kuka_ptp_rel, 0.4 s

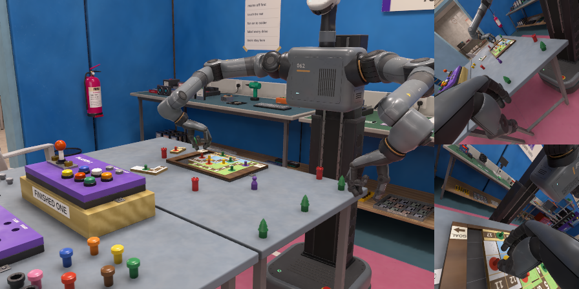R joints 25 83 -41 97 122 -100 -122, 367 -400 68, -14 9 -99, -74 66 16, 17, tips 17 30 124, 25 63 124, 6 63 125, -13 41 66. L joints 70 64 -78 51 136 -86 -104, 592 397 120, 0 -1 -100, 17 99 -1, 34, tips 17 -21 123, 26 -72 125, 6 -72 125, -13 -40 66. Torso joints 643. Base. Camera 1618 742 511, -74 -62 -25, -64 77 0

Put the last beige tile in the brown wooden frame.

R: PTP_REL {A1 -0.02, A2 0.18, A3 0.13, A4 0.17, A5 0.13, A6 -0.03, A7 0.09}
R: GRIP(15.5)
L: PTP_REL {A1 -0.03, A2 0.10, A3 0.01, A4 0.09, A5 0.03, A6 0.02, A7 -0.03}
L: GRIP(34.8)
